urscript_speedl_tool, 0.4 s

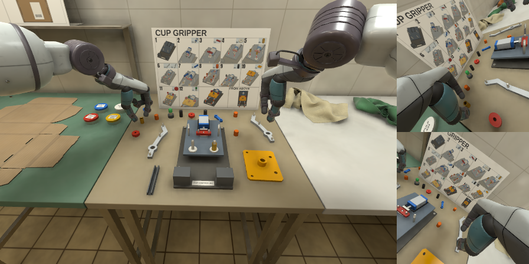R 207 278 472, 0 100 0, -7 0 100, 10, tips 21 37 153, 23 80 155, 9 55 93. L -216 355 586, 0 100 0, -66 0 -75, 13, tips 21 -35 153, 23 -81 154, 8 -54 93. Base. Camera 392, 0 60 80, 100 0 0

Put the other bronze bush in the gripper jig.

speedl(in_tool([0.000, 0.000, 0.000, 0.00, 0.00, 0.00]), a=5) # right
rq_move(235) # right
set_thumb([0.000, 0.000, 0.000]) # right
set_index([0.000, 0.000, 0.000]) # right
set_middle([0.000, 0.000, 0.000]) # right
speedl(in_tool([0.000, 0.000, 0.028, 0.00, 0.00, 0.00]), a=5) # left
rq_move(227) # left
set_thumb([0.000, 0.000, 0.000]) # left
set_index([0.000, 0.000, 0.000]) # left
set_middle([0.000, 0.000, 0.000]) # left
set_base([0.000, 0.000, 0.000])
